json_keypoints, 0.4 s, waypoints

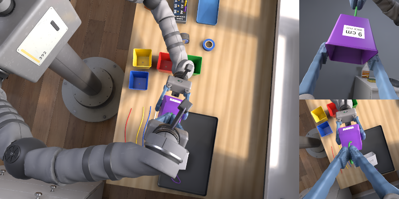R 609 -2 489, -8 38 -92, 97 23 0, 0. L 602 46 328, 23 -81 54, -96 -28 0, 87. Camera 592 -81 1211, -9 13 -99, 83 56 0
{"right": {"points": [618.9, -47.6, 599.7, 599.2, -4.3, 489.0, 618.7, 0.2, 489.1]}, "left": {"points": [573.8, 143.0, 263.0, 550.1, 31.5, 328.3, 653.0, 61.0, 328.4]}}

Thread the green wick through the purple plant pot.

{"right": {"points": [618.9, -47.5, 599.7, 599.2, -4.2, 489.1, 618.6, 0.3, 489.2]}, "left": {"points": [573.8, 142.7, 268.1, 552.7, 32.0, 333.6, 650.3, 60.1, 333.6]}}
